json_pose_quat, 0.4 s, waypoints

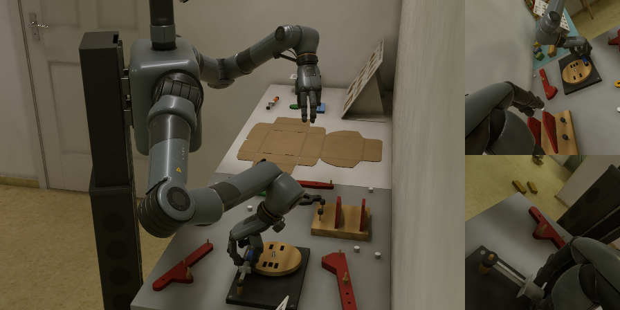R 217 -274 52, 5 -2 -100, -92 38 -5, 12, tips 17 32 123, 25 61 125, 6 61 124, -14 43 56. L 460 113 303, 0 0 -100, 4 100 0, 96, tips 17 13 122, 29 -106 123, 6 -107 125, -13 -40 67. Base. Camera 7 -1514 907, 13 90 -41, 99 -15 -1
{"right": {"position": [0.217, -0.274, 0.052], "rotation": [0.016, -0.556, 0.830, -0.022], "gripper": 0.012, "thumb": [0.017, 0.032, 0.123], "index": [0.025, 0.061, 0.125], "middle": [0.006, 0.061, 0.124], "ring": [-0.014, 0.043, 0.056]}, "left": {"position": [0.460, 0.113, 0.303], "rotation": [0.001, 0.021, 1.000, 0.002], "gripper": 0.096, "thumb": [0.017, 0.013, 0.122], "index": [0.029, -0.106, 0.123], "middle": [0.006, -0.107, 0.125], "ring": [-0.013, -0.040, 0.067]}, "base": [0.000, 0.000, 0.000]}

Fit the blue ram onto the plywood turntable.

{"right": {"position": [0.217, -0.274, 0.051], "thumb": [0.017, 0.031, 0.123], "index": [0.025, 0.062, 0.125], "middle": [0.006, 0.061, 0.125], "ring": [-0.013, 0.043, 0.056]}, "left": {"ring": [-0.013, -0.040, 0.066]}}
